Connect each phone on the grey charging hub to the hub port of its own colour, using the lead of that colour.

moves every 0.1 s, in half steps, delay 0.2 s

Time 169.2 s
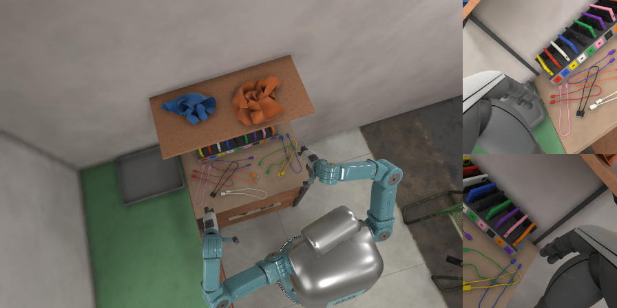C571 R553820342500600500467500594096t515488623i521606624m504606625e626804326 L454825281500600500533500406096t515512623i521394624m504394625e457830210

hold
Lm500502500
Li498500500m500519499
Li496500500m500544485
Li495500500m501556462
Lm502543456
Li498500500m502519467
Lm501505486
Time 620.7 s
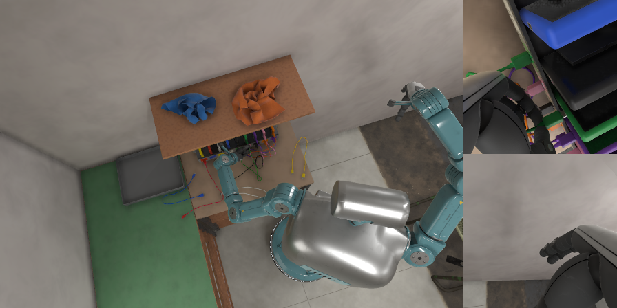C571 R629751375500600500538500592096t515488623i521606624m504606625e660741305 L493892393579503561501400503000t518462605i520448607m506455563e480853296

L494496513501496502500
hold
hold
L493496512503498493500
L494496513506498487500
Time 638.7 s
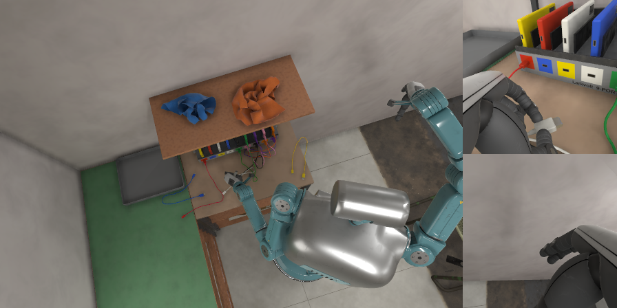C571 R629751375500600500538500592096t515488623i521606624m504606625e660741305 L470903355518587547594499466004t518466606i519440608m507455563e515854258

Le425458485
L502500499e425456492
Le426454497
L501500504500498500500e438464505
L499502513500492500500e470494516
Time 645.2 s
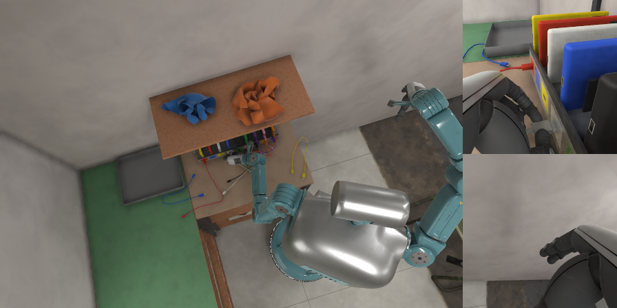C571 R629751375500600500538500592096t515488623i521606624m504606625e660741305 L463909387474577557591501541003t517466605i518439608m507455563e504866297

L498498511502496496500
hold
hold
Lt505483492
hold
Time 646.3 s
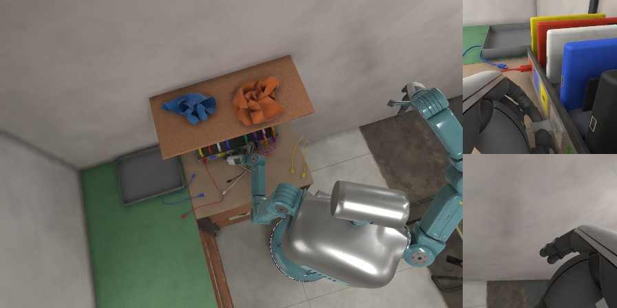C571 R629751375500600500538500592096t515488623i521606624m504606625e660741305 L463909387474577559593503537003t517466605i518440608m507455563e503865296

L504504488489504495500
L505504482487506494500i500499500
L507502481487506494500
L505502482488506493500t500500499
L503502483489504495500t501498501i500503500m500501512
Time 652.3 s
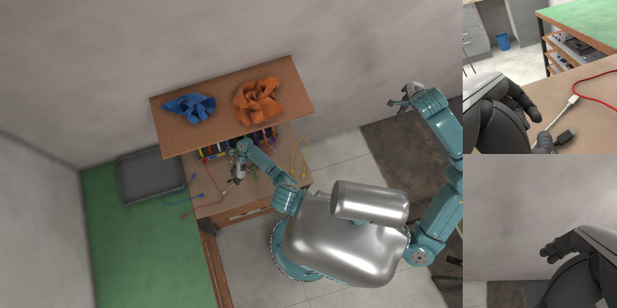C571 R629751375500600500538500592096t515488623i521606624m504606625e660741305 L467905351452586485470500595006t518468606i518438608m506456574e533862333

hold
L496506498
L489518495e501494509
L481528493e501492516
L477536491e497492517
L477536491e491496511
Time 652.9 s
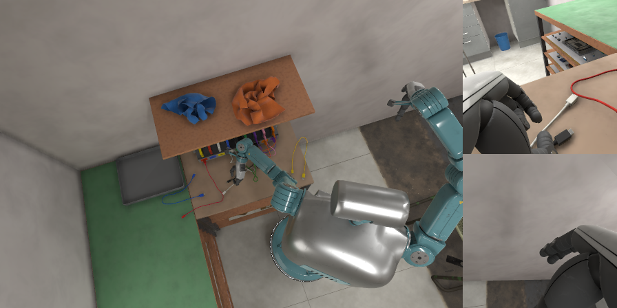C571 R629751375500600500538500592096t515488623i521606624m504606625e660741305 L466907351452586486471500596006t518468606i518438608m506456574e533861334

L483530492e489498505
L487522494
L489518495
L492512498t500495500i501505500
L496506501500502500500
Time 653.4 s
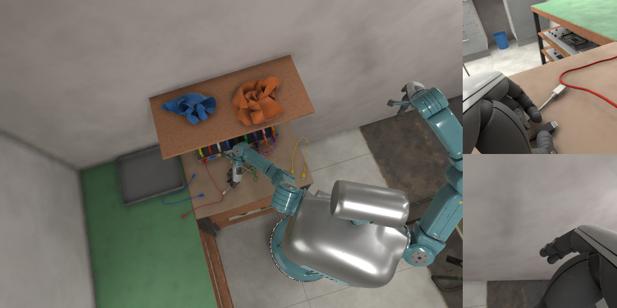C571 R629751375500600500538500592096t515488623i521606624m504606625e660741305 L461915349452586486471500596006t518468606i518438608m506456574e531860336

L498506501
L500508500t500502500i499500500
Lt500499498i500503498m500500499
Lt500495497i501506497m500500497
Lt500492496i501508496
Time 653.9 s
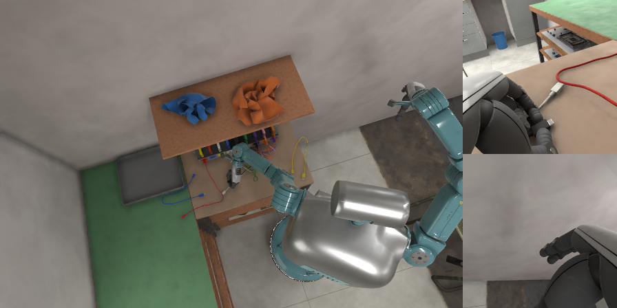C571 R629751375500600500538500592096t515488623i521606624m504606625e660741305 L460916349451586486471500596002t518465606i519441608m506456574e530860336

Lm500500497
Lm500500497
Lm500500497
Lm500500497
L501504502m500500497
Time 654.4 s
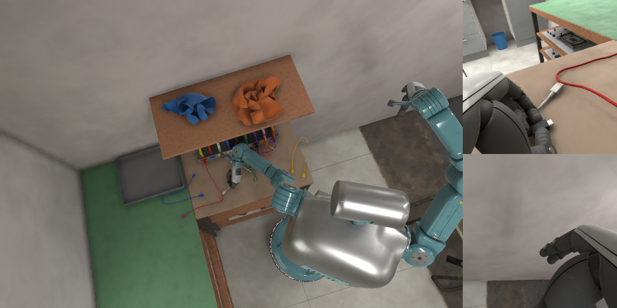C571 R629751375500600500538500592096t515488623i521606624m504606625e660741305 L460916348452586485471500596001t518465605i518441607m506456570e529861336

L502500503
L504496502m500500497
L509486506501502502500
L513474508503506501500t500494498i501507497m500500497
L513460513506522501500t500497499i501505499m500499498
L511450519509540503500t500498499i500504499e534520446
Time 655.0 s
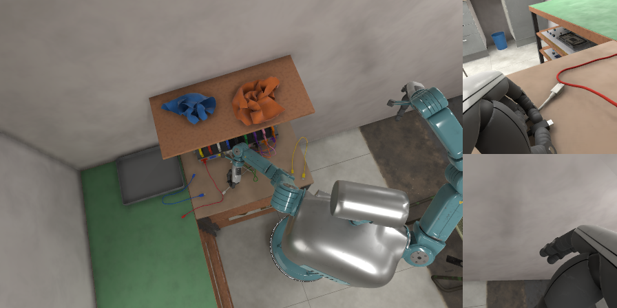C571 R629751375500600500538500592096t515488623i521606624m504606625e660741305 L461914349451586487472499596001t518465605i518441607m506456565e532861336

L510444525514552503500i501504498e518532416
L510446529520558501500e496532401
L511454534529556497500t501496498i501505497e482526401
L515464536538552492500t501495498e468520406
L516470538542550487500t501494498i501506497e454514410
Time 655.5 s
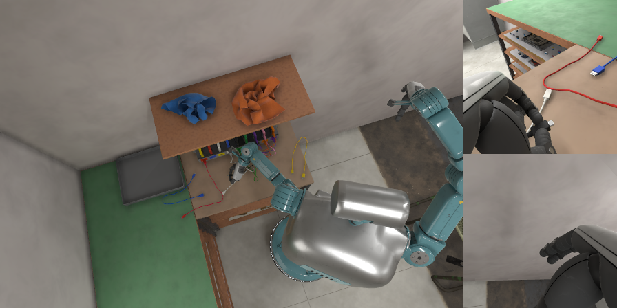C571 R629751375500600500538500592096t515488623i521606624m504606625e660741305 L463902355450586513507489599001t517465605i518442608m506455563e536866321

L516472538544548483500t501493497i501507496e444508413
L515476536544546480500t501492497e436500415
L516482530545542474500e430492417
L516488528544540468500i502508496e431484419
L516494523543538464500e449484435
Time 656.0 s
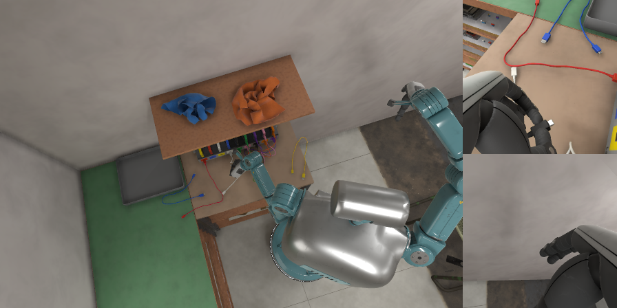C571 R629751375500600500538500592096t515488623i521606624m504606625e660741305 L469894368481574564545449573001t518465606i518442608m506455563e521868293

L514496522541536460500e468486456
L513496523538536460500
L511496527537536458500
L508500530535536455500
L503506541532538454500
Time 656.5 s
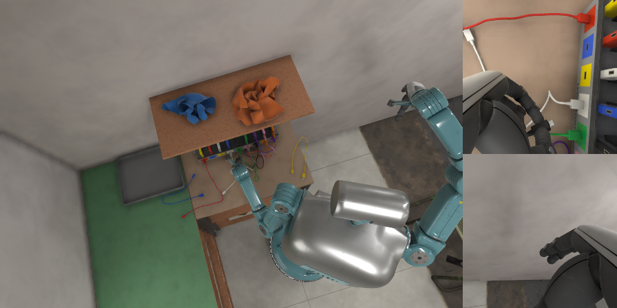C571 R629751375500600500538500592096t515488623i521606624m504606625e660741305 L476891374523548585542417536001t518465606i519442608m506455563e513865283

L499510549530538456500
L497512553527532461500
L496510548521526467500
L496506537513518479500t501493497i500507496
L496502522503508491500t501494498
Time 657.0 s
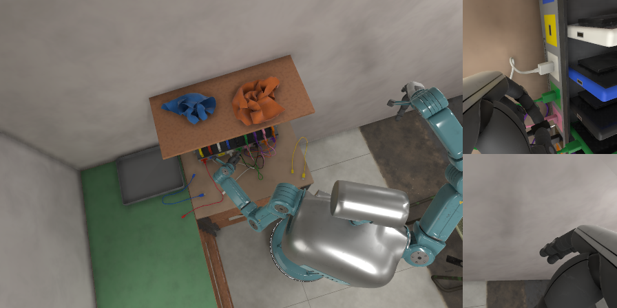C571 R629751375500600500538500592096t515488623i521606624m504606625e660741305 L478891385561507579511401501001t518465606i519442608m506455563e501864292

Lt501497499i500504498
L499500503
hold
hold
hold
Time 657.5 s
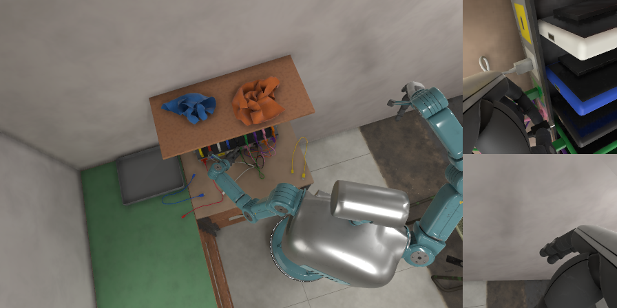C571 R629751375500600500538500592096t515488623i521606624m504606625e660741305 L478892390568497573501400495001t518465606i518442608m506455563e496862300

L499500503500502500500
L499500506500504500500
L498500508500504500500
L498498508500504500500
L497498507
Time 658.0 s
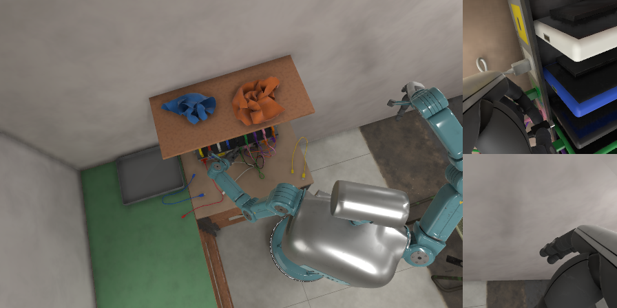C571 R629751375500600500538500592096t515488623i521606624m504606625e660741305 L478892391569497572501400495001t518465606i518442608m506455563e495862301

L497500507
hold
L498500504
hold
L499500503
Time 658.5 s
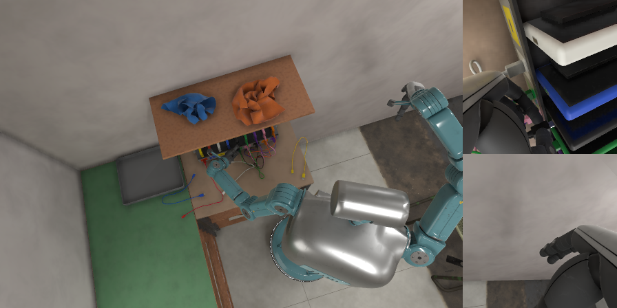C571 R629751375500600500538500592096t515488623i521606624m504606625e660741305 L477891392570497571501400495001t518465606i518442608m506455563e494861303

Lt501496498i501505497
Lt500495498i501506497
Lt500494497
L499500503t501490495i502510494m500500501
Lt502487493i503513492
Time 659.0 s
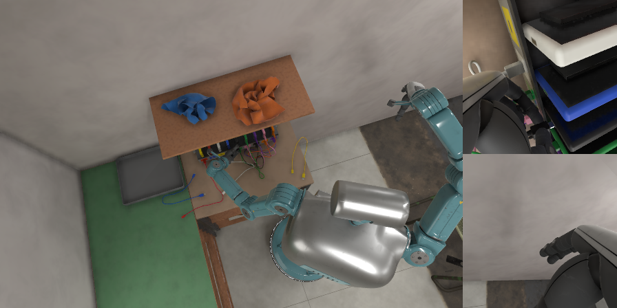C571 R629751375500600500538500592096t515488623i521606624m504606625e660741305 L477891393570497571501400495001t518465606i518442608m506455563e493861303

L499498506497498499500t502488494i503512493
L499498510494492499500t502486493i503514492m500500499
L499496510491490497500t502485492i502515490
L496494512490492492500t503484491i500516489
L499498510498498497500
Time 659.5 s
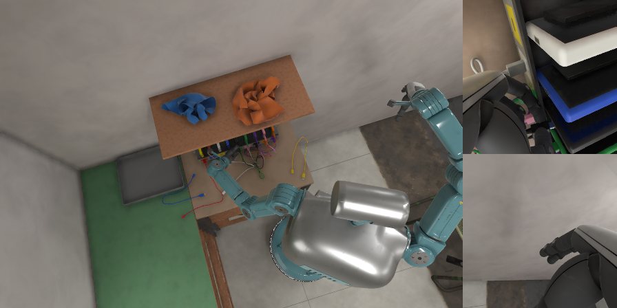C571 R629751375500600500538500592096t515488623i521606624m504606625e660741305 L477892393567499574500400498000t517464605i521442608m506455563e494862303

L498500508512500514500
L498500508514500517500
L500498507502500503500
L500496507496500493500
hold
